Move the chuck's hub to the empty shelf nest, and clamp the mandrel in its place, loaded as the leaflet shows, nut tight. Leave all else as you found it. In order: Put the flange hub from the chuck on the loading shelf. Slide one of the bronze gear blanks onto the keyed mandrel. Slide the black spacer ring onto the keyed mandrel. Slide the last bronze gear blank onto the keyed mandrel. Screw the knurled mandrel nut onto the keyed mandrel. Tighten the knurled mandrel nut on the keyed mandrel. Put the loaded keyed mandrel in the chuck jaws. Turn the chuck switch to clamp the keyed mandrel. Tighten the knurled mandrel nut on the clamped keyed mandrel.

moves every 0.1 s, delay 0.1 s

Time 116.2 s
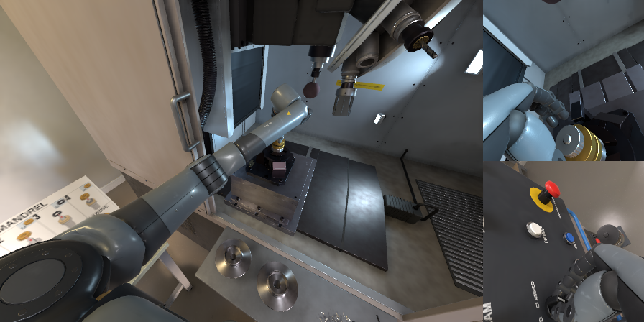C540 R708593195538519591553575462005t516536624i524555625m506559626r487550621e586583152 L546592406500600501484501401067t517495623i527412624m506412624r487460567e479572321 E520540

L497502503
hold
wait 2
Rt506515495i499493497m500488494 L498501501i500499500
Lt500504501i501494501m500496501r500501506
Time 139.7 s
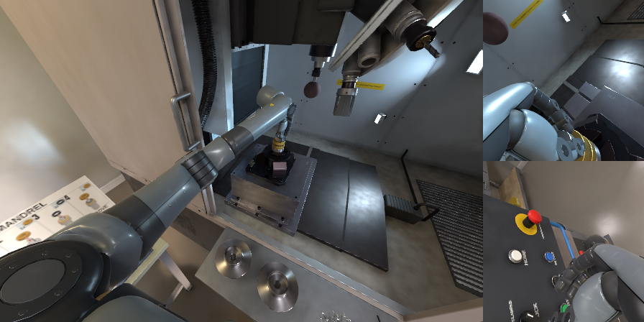C540 R699588174537519591554576462026t516525624i525568625m506568625r486568621e578583147 L548595405501600500431501428018t529467622i525437624m506430624r486439620e473570323 E520540

Lt490521502i502483500m500490500r498481501
Lt490521501i501486501m500492501
Lt495508500m500496500
Lt498501500i500498500m500499500
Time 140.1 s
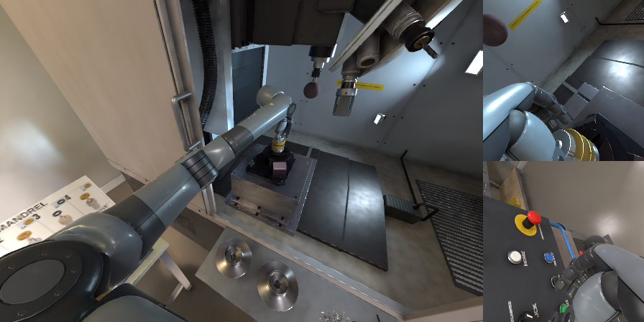C540 R699588174537519591554576462026t516525624i525568625m506568625r486568621e579583148 L548595405500600500430500428053t517489624i527420625m506420625r484420621e474570324 E520540

hold
hold
L500497499t500499500
L499487500
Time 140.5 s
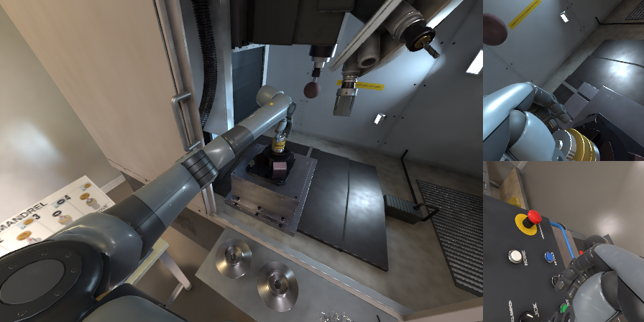C540 R699588174537519591554576462026t516525624i525568625m506568625r486568621e578583148 L548595405500600500430500428051t517487624i527420625m506420625r484420621e473570324 E520540

L498476498
L495477485
L491483471
L486493460
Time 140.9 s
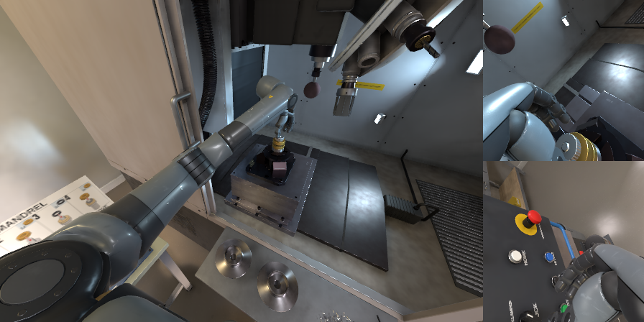C540 R699588174537519591554576462026t516525624i525568625m506568625r486568621e578583147 L547586400500600500430500428051t517487624i527420625m506420625r484420621e471569324 E520540

L483500452e467530494
L483506450e469530491
L484510450e472528489
L484515451499500501500
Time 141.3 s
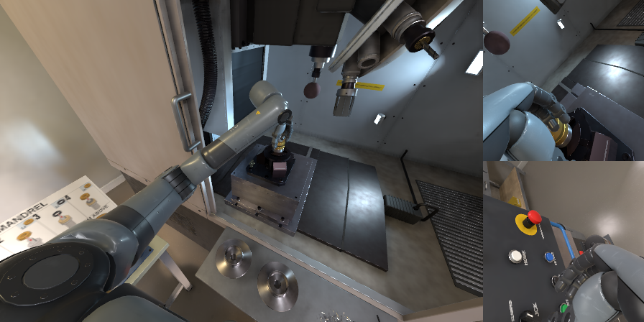C540 R699588174537519591554576462026t516525624i525568625m506568625r486568621e579583148 L540587380501600501430501428051t517487624i527420625m506420625r484420621e458582322 E520540

L484520453
L484526456
L484531459
L484536462
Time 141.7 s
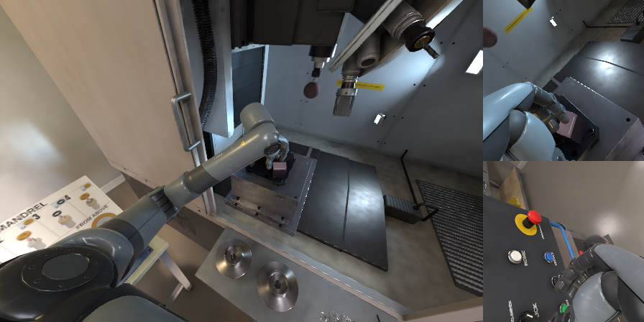C540 R699588174537519591554576462026t516525624i525568625m506568625r486568621e578583148 L532598358500600501430501428051t517487624i527420625m506420625r484420621e443597312 E520540

L485539465
L486540467
L487539469
L489534474
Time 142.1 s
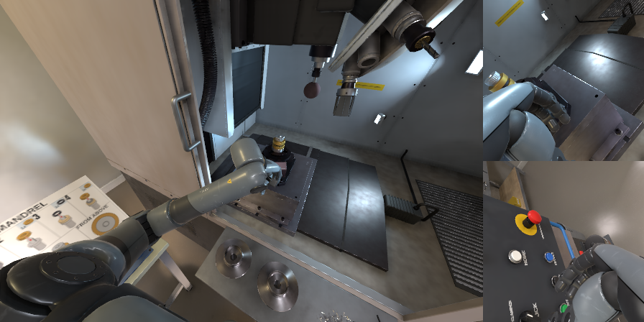C540 R699588174537519591554576462026t516525624i525568625m506568625r486568621e579583148 L526613344500600500430500428051t517487624i527420625m506420625r484420621e434605303 E520540

L492526481
L496514490
hold
L500500500
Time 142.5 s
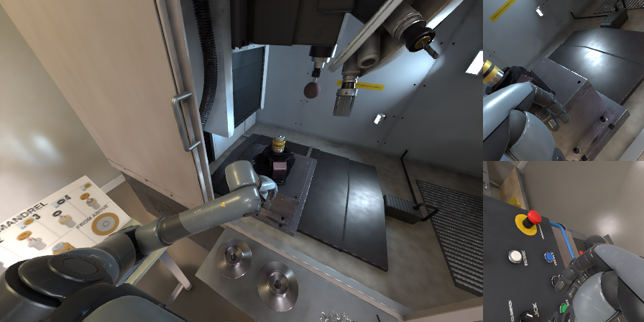C540 R699588174537519591554576462026t516525624i525568625m506568625r486568621e579583148 L523622337500600500430500429051t517487624i527420625m506420625r484420621e427610294 E520540

hold
hold
hold
L501500500
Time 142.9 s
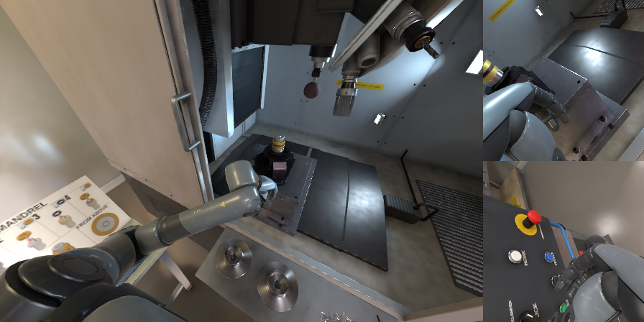C540 R699588174537519591554576462026t516525624i525568625m506568625r486568621e579583148 L523622337500600500430500429051t517487624i527420625m506420625r484420621e427610294 E520540

L502500500
hold
hold
hold
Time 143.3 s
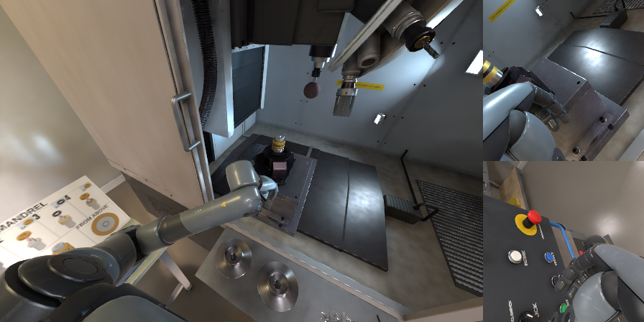C540 R699588174537519591554576462026t516525624i525568625m506568625r486568621e578583148 L524622337500600500430500429051t517487624i527420625m506420625r484420621e428610294 E520540

hold
hold
hold
hold
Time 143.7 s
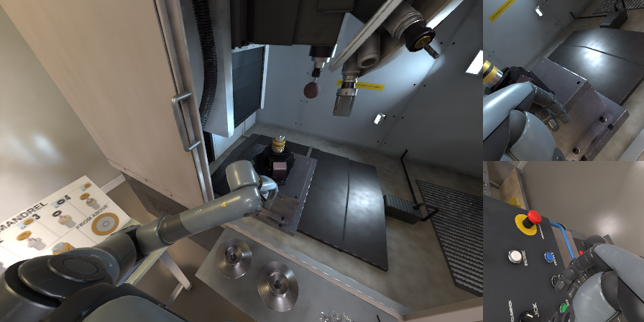C540 R699588174537519591554576462026t516525624i525568625m506568625r486568621e578583148 L524622337500600500430500429051t517487624i527420625m506420625r484420621e428610294 E520540

hold
hold
hold
hold
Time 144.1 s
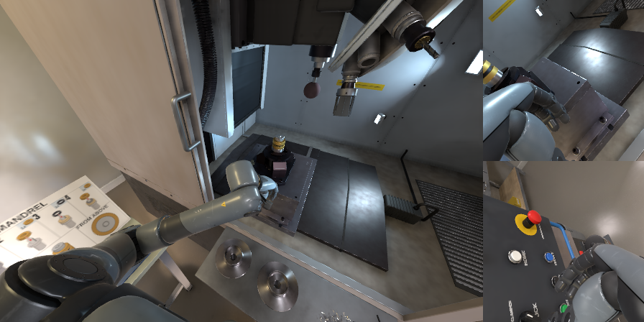C540 R699588174537519591554576462026t516525624i525568625m506568625r486568621e578583148 L524622337500600500430500429051t517487624i527420625m506420625r484420621e428610294 E520540

done
